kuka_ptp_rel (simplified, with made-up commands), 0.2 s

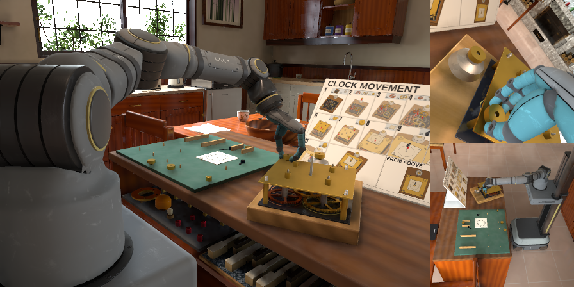R joints -48 75 -69 56 28 74 83, 599 75 99, 0 0 -100, 19 -98 0, 16, tips 11 22 104, 20 52 105, 5 50 106. Torso joints 591. Base. Camera -28 -344 323, 65 71 -26, 74 -67 1

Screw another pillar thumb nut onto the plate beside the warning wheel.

GRIP(1.1)
